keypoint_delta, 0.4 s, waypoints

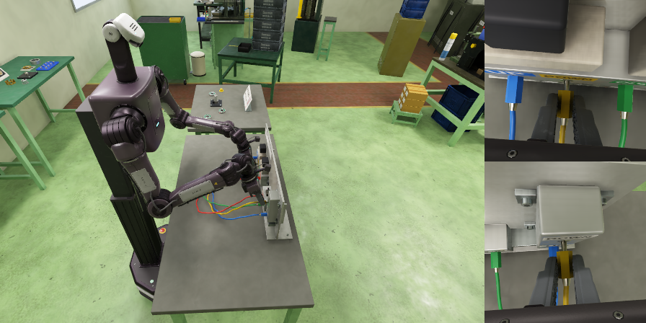R 98 858 741, 43 88 -19, 5 -24 -97, 15. L 79 990 1144, 42 91 2, 5 0 -100, 15. Base. Camera 1060, 1 65 76, 100 -2 0

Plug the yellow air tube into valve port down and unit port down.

R515501501505495484503502513 L516499500500500516501500485 B501500500
